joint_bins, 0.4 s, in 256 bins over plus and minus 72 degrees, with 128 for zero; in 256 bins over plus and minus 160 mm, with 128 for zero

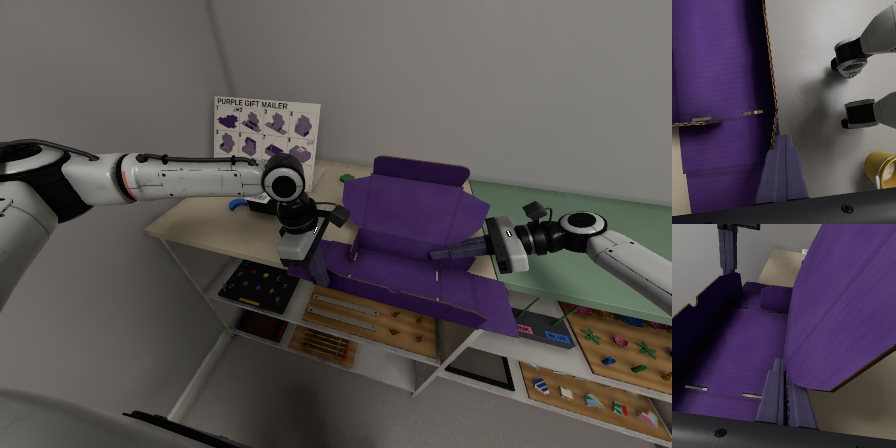R joints 65 40 -71 63 132 -68 -84, 570 -122 906, 3 86 -51, 100 -3 0, 2. L joints 91 44 -96 110 94 -74 -27, 425 126 898, -1 -21 -98, -100 2 1, 0. Torso joints 355. Base. Head 15 42. Camera 150 22 1331, 72 19 -67, 26 -97 0

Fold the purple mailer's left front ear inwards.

128 128 128 129 128 128 129 1 129 109 127 104 134 126 123 0 127 128 128 128 128 128
